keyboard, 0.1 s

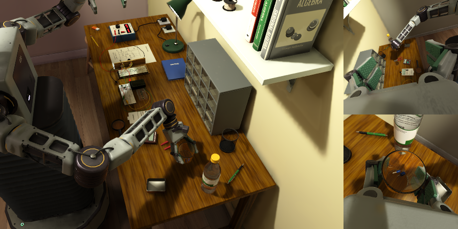R 89 1024 709, 45 76 -46, -78 9 -62, 71. L -236 559 1103, 37 52 -77, -91 3 -41, 112. Camera 1128, 2 73 68, 100 -2 0

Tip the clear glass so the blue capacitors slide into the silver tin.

R> a21 r4 s1 i3 e2 j1 x16
